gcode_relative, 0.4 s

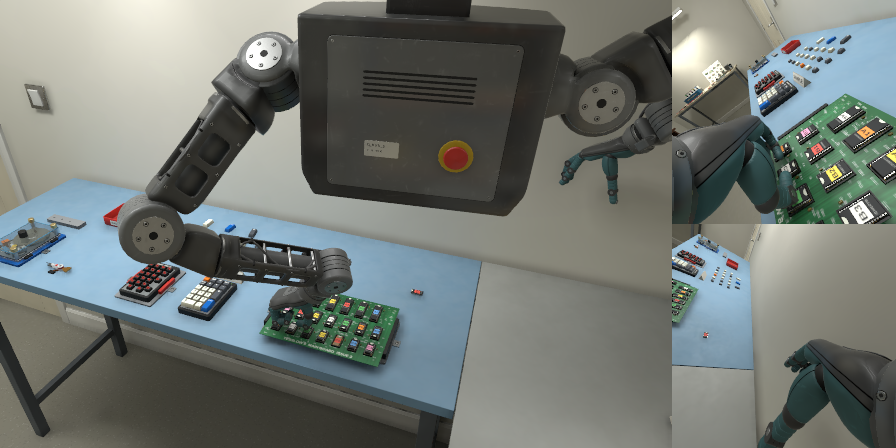R 353 -382 308, 1 -1 -100, 64 77 0, 96, tips 15 -12 123, 21 106 124, 4 106 125, -13 107 122. L 43 239 32, 0 0 -100, -14 -99 0, 10, tips 18 -29 106, 18 -65 108, 6 -44 71, -10 -41 63. Base. Camera -736 -37 803, 83 19 -52, 23 -97 1

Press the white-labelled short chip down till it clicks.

T2 G91 G1 X-0.3 Y-1.2 Z-0.4 A0.0 B0.0 C0.0 S1.8
T2 M100 (thumb) 0.0 -5.1 0.0
T2 M100 (index) 1.3 7.1 0.2
T2 M100 (middle) 0.0 0.5 1.0
